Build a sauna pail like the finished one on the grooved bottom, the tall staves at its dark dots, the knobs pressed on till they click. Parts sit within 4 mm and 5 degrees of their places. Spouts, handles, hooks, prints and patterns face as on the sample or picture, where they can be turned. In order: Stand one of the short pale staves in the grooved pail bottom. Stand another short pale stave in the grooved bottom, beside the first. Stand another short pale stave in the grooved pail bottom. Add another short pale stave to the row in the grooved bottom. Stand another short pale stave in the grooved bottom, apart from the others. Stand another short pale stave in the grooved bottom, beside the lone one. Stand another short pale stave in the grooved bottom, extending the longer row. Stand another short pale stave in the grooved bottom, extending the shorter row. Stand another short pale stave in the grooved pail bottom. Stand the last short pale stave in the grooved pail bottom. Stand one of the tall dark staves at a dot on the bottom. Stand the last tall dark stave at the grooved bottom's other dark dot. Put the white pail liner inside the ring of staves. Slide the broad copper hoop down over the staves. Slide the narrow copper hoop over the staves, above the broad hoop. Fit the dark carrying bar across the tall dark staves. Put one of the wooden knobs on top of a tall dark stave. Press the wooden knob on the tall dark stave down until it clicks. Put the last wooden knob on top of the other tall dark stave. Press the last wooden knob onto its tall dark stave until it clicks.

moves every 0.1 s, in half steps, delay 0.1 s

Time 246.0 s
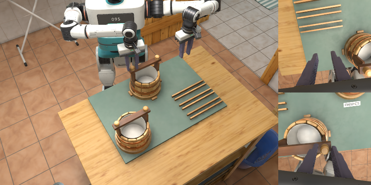C554 R483760481500600500404500473036e410705494 L554755499500600500414500450036e594716555

R500498500
R500490500
R500476500
R500454500
R499434502
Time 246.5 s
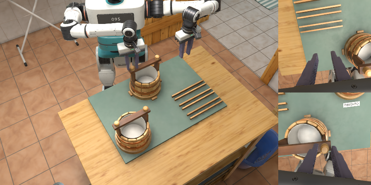C554 R483758480500600500404500473036e410704495 L554755499500600500414500450036e594716555

R502414505e515446529
R505406510500500500540e520432539
R513416530500500500540e521436542
R522436550500500500540e524446540
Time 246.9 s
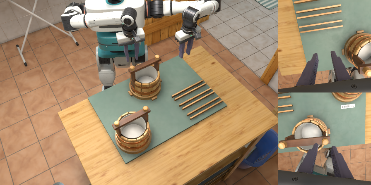C554 R483740482500600500404500473036e413693500 L554755499500600500414500450036e594716555

R532462571500500500540
R538482584500500500540
R537494581500500500540
R531498568
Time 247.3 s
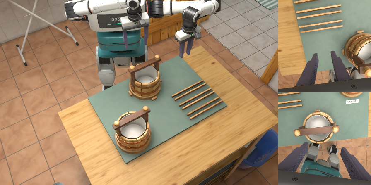C554 R490730496500600500404500473101e418684508 L554755499500600500414500450036e594716555

R521500548
R513502528
R506500513
hold
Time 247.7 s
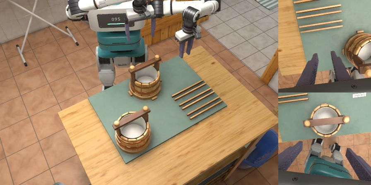C554 R495730507500600500404500473120e422682511 L554755499500600500414500450036e594716555

hold
hold
hold
hold
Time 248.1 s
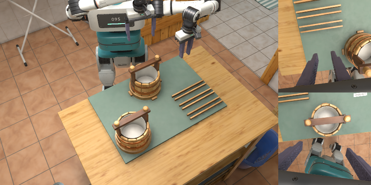C554 R495730508500600500404500473120e422682511 L554755499500600500414500450036e594716555

hold
hold
hold
hold
